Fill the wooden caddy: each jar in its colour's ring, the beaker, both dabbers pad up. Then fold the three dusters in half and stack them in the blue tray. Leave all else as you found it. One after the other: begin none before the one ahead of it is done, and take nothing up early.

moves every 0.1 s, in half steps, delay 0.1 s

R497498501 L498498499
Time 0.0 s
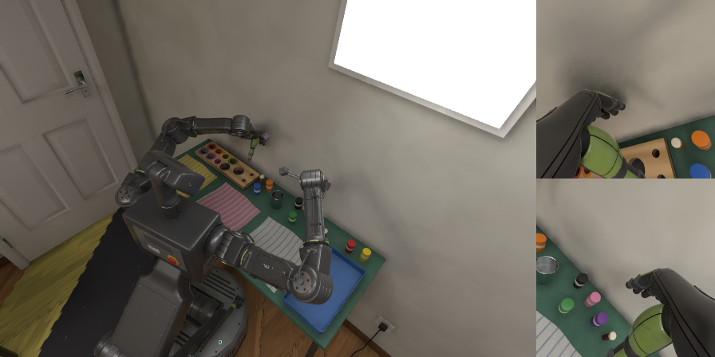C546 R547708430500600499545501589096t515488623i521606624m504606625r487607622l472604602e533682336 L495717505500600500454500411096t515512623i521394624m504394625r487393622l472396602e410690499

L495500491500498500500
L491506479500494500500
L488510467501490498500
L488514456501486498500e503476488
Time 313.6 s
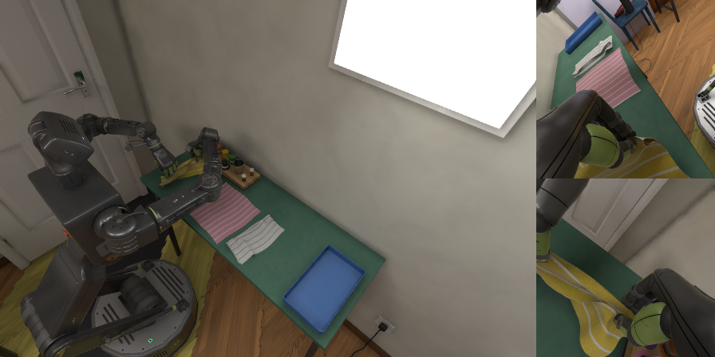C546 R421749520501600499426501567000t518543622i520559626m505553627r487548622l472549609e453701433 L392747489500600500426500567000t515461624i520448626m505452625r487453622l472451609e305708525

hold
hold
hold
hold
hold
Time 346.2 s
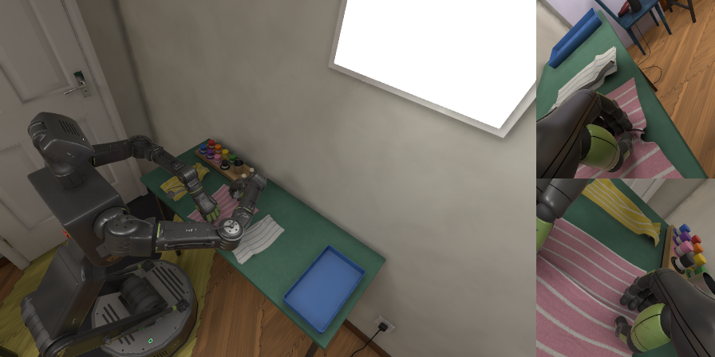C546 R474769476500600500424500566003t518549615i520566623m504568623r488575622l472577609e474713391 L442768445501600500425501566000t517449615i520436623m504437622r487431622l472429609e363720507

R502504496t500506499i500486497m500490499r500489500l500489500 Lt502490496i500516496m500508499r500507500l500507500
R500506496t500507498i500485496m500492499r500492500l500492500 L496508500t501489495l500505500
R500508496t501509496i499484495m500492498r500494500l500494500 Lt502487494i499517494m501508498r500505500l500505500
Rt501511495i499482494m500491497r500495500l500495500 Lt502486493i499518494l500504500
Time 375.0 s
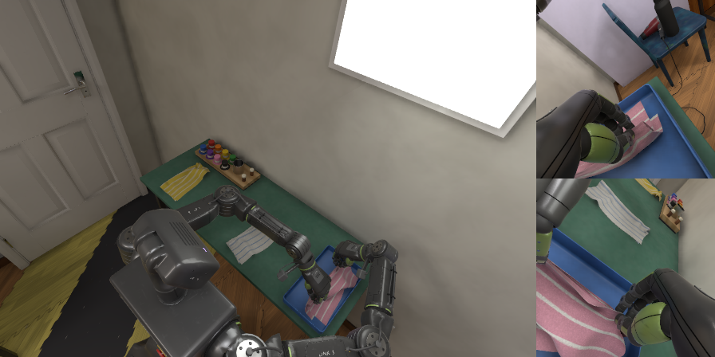C546 R577757390500600500424500566000t517543622i522557625m504550625r488547621l472550609e570709307 L547757358500600500425500566000t519449620i522437627m504449624r488449621l472448609e469704420

R485514511 L485516511
R485516511 L483516510
R485514509 L485514509
R487512510 L488512508
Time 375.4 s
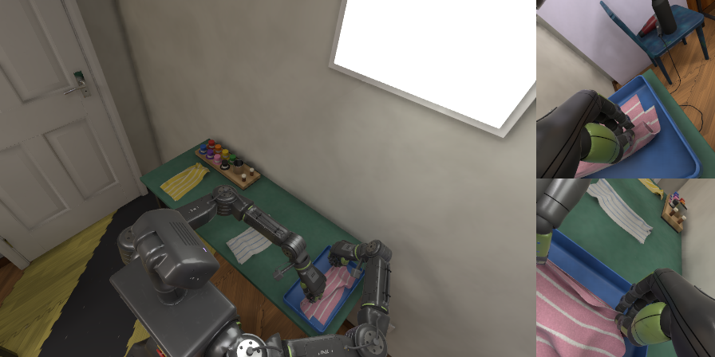C546 R574761392500600500424500566000t517543622i522557625m504550625r488547621l472550609e569711309 L545760360500600500425500566000t519449620i522437627m504449624r488449621l472448609e467706422

R490510509 L489510506
R491506505 L491508505
R495502502 L494504504
hold
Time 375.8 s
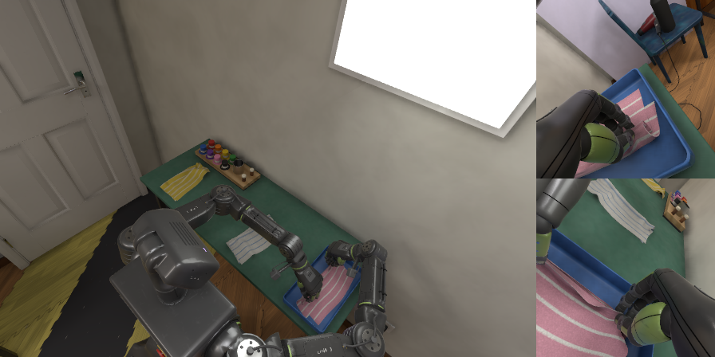C546 R572763393500600500424500566000t517543622i522557625m504550625r488547621l472550609e569712309 L543763362500600500425500566000t519449620i522437627m504449624r488449621l472448609e465707423

hold
hold
R497490501 L496490500
R497482503 L496484500
R497478503 L496478500
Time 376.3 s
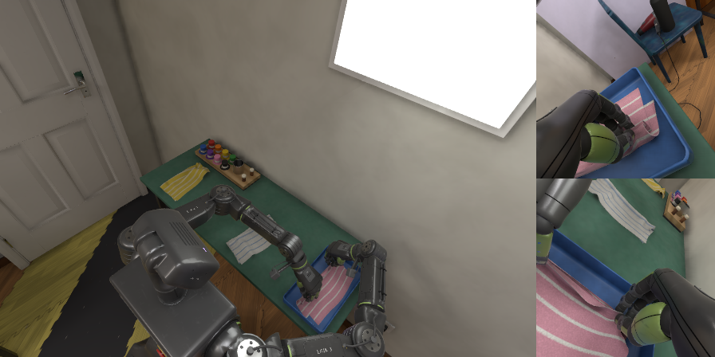C546 R572762394500600500425500566000t517543622i522557625m504550625r488547621l472550609e569711310 L543762362500600500425500566000t519449620i522437627m504449624r488449621l472448609e465706424

R497476503 L496476500
R497472503 L495472502
R494468504 L495468502
R494466504 L494466504
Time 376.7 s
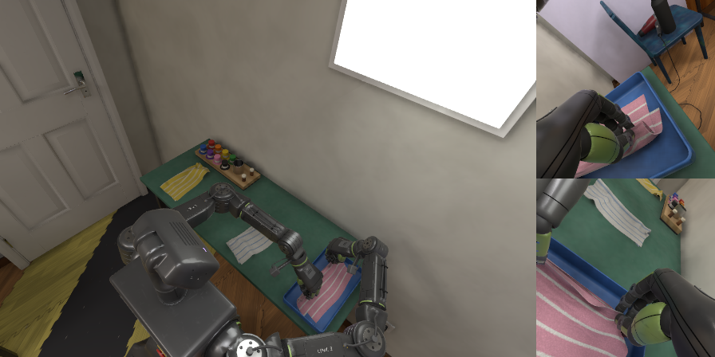C546 R572757394500600500425500566000t517543622i522557625m504550625r488547621l472550609e569709310 L543757362500600500425500566000t519449620i522437627m504449624r488449621l472448609e465704424

R493464506 L493466506
R491464507 L491466507
R490466509e501480507 L489466506e492476508
R490466509 L489466506
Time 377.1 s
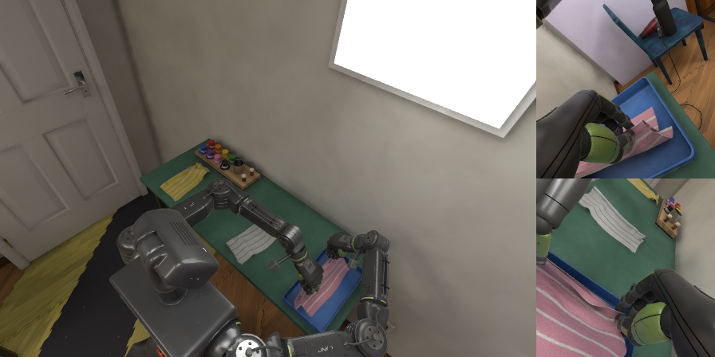C546 R571749396500600500425500566000t517543622i522557625m504550625r488547621l472550609e570705311 L542749364500600500425500566000t519449620i522437627m504449624r488449621l472448609e463699426

R488466508 L486466507
R488466508 L486466507
R487466510 L486466507
R485468511 L485468509
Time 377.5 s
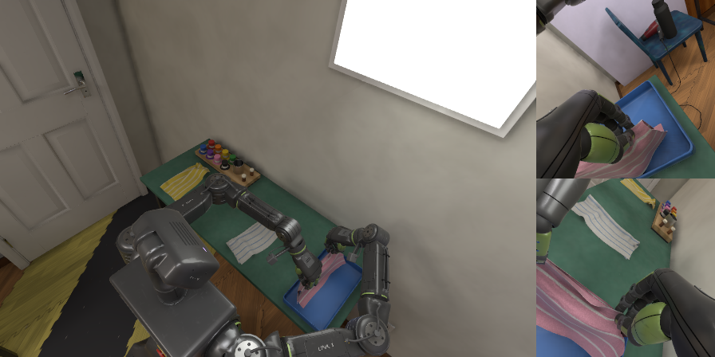C546 R569743397500600500425500566000t517543622i522557625m504550625r488547621l472550609e570702313 L540743365500600500425500566000t519449620i522437627m504449624r488449621l472448609e461696428

R482470512 L482470512
R481472514 L481472514
R480472517 L480474516
R480474517 L478474517
